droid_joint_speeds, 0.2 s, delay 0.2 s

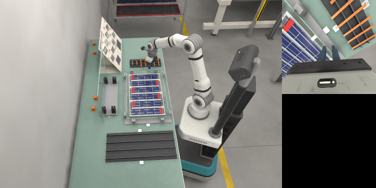R joints 29 21 107 4 50 -18, 504 -238 73, 6 2 -100, -23 -97 -3, 18. Torso joints 425. Base. Camera 203 972 1322, 18 -58 -79, -95 -30 0

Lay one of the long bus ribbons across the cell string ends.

[0.19, 0.10, -0.14, -0.03, 0.08, 0.54, 0.83, 0.000, 0.000, 0.000, 0.00]
